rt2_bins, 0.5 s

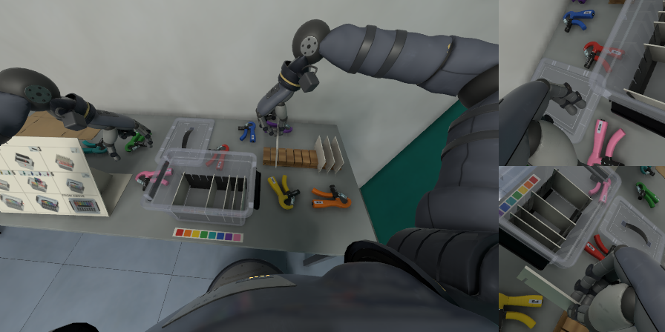R 465 -181 282, -13 -26 -96, 28 92 -29, 0, tips 14 35 126, 21 47 121, 4 47 119, -10 40 66, -21 39 59. L 532 244 245, -11 15 -98, -61 77 19, 75, tips 15 -2 124, 24 -92 125, 6 -92 125, -10 -40 66, -21 -39 59. Base. Camera 121 -18 621, 57 -14 -81, -24 -97 0

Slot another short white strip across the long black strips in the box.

0 103 214 146 131 123 128 255 128 128 128 128 128 128 128 128 128 128 128 128 128 128 128 128 128 128 128 128 128 56 128 128 128 128 128 128 128 128 128 128 128 128 128 128 128 128 128 128
